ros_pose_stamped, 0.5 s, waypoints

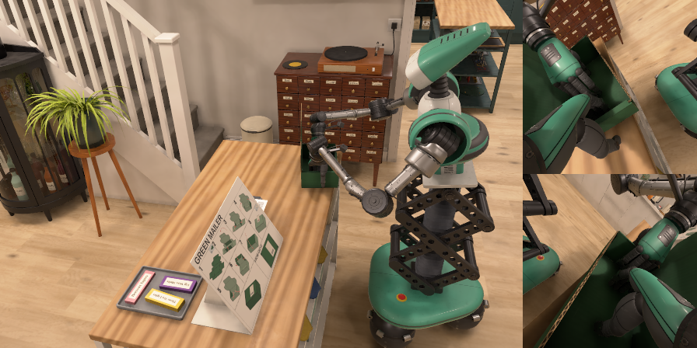R 489 -53 817, 2 1 -100, -19 98 0, 72, tips 15 4 124, 21 91 125, 4 91 125, -13 92 122, -28 92 108. L 460 90 831, -9 24 -97, -17 95 25, 41, tips 15 -23 123, 21 -79 126, 4 -80 126, -13 -79 122, -27 -73 109. Base. Camera 247 1603 1884, 25 -80 -55, -96 -26 -6
right_pose: {position: {x: 0.4887, y: -0.0530, z: 0.8169}, orientation: {x: -0.094, y: 0.996, z: 0.003, w: 0.008}}
right_gripper: {position: 0.0724}
right_thumb: {thumb_x: 0.0154, thumb_y: 0.0037, thumb_z: 0.1245}
right_index: {index_x: 0.0208, index_y: 0.0910, index_z: 0.1252}
right_middle: {middle_x: 0.0040, middle_y: 0.0912, middle_z: 0.1250}
right_ring: {ring_x: -0.0130, ring_y: 0.0921, ring_z: 0.1218}
right_little: {little_x: -0.0275, little_y: 0.0922, little_z: 0.1081}
left_pose: {position: {x: 0.4595, y: 0.0896, z: 0.8313}, orientation: {x: 0.091, y: -0.987, z: -0.125, w: 0.035}}
left_gripper: {position: 0.0414}
left_thumb: {thumb_x: 0.0155, thumb_y: -0.0234, thumb_z: 0.1235}
left_index: {index_x: 0.0212, index_y: -0.0795, index_z: 0.1260}
left_middle: {middle_x: 0.0037, middle_y: -0.0801, middle_z: 0.1260}
left_ring: {ring_x: -0.0128, ring_y: -0.0791, ring_z: 0.1220}
left_little: {little_x: -0.0273, little_y: -0.0731, little_z: 0.1094}
base: {forward: 0.0000, left: 0.0000, turn_left: 0.000}

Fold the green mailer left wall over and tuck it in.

right_pose: {position: {x: 0.4889, y: -0.0561, z: 0.7960}, orientation: {x: -0.091, y: 0.996, z: -0.010, w: 0.000}}
right_gripper: {position: 0.0753}
right_thumb: {thumb_x: 0.0144, thumb_y: 0.0012, thumb_z: 0.1244}
right_index: {index_x: 0.0212, index_y: 0.0918, index_z: 0.1256}
right_middle: {middle_x: 0.0020, middle_y: 0.0917, middle_z: 0.1272}
right_ring: {ring_x: -0.0130, ring_y: 0.0923, ring_z: 0.1218}
right_little: {little_x: -0.0284, little_y: 0.0927, little_z: 0.1080}
left_pose: {position: {x: 0.4615, y: 0.0941, z: 0.8297}, orientation: {x: 0.092, y: -0.987, z: -0.129, w: 0.038}}
left_gripper: {position: 0.0262}
left_thumb: {thumb_x: 0.0154, thumb_y: -0.0237, thumb_z: 0.1234}
left_index: {index_x: 0.0212, index_y: -0.0715, index_z: 0.1253}
left_middle: {middle_x: 0.0041, middle_y: -0.0737, middle_z: 0.1252}
left_ring: {ring_x: -0.0127, ring_y: -0.0771, ring_z: 0.1218}
left_little: {little_x: -0.0273, little_y: -0.0731, little_z: 0.1084}
base: {forward: 0.0000, left: 0.0001, turn_left: 0.000}
